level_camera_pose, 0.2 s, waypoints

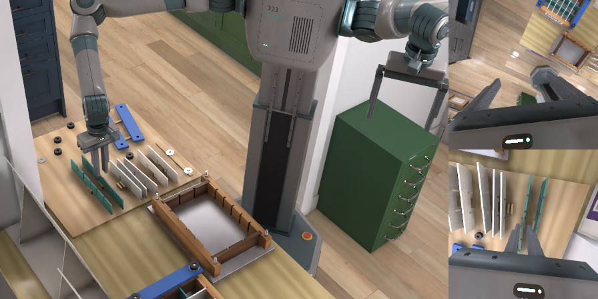R -309 1377 1482, 0 100 0, -78 0 -62, 18. L 486 866 1171, 0 100 0, -96 0 28, 128. Base. Camera 2320, 5 65 76, 100 -7 0
R423844620500600500422500438018 L622717543500600500404500528128 B500500500

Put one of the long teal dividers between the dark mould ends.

R423853620 B500499500
